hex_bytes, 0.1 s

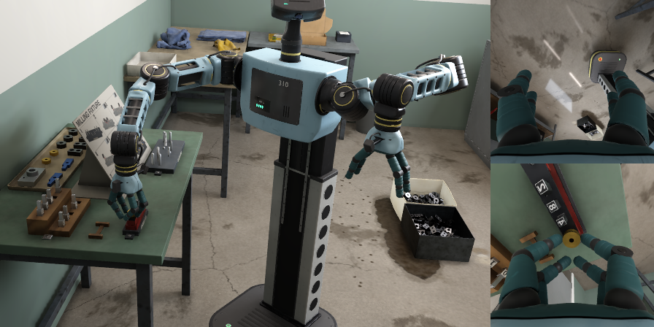R -297 796 1358, -1 100 0, 88 1 -47, 25, tips 18 -21 130, 19 20 130, -19 9 127, -19 -9 127. L 344 549 1147, 0 100 0, -76 0 64, 112, tips 19 66 131, 19 -66 131, -19 -66 131, -19 66 131. Base. Camera 867, 2 41 91, 100 -5 0

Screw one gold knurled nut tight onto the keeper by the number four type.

80082E8048007FA537C598007FF80E8008008008008008008007E7803800800800800800800000800800800800800800800800800800800800800800800
